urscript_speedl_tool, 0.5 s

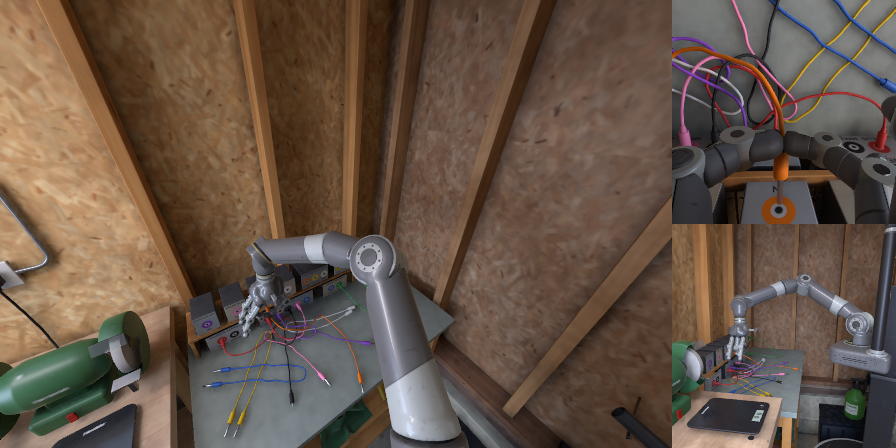R -244 704 552, -5 100 -7, -84 -8 -54, 0, tips 0 -13 158, 30 94 176, 0 8 161, -30 94 177. Base. Camera 846, 0 49 87, 100 0 0

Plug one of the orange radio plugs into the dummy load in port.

speedl(in_tool([-0.029, 0.000, 0.005, 0.00, -0.04, -0.01]), a=5)
rq_move(255)
set_thumb([0.000, -0.002, 0.002])
set_index([0.000, 0.003, -0.002])
set_middle([0.000, 0.004, 0.002])
set_ring([0.000, 0.004, -0.002])
set_base([0.000, 0.000, 0.000])
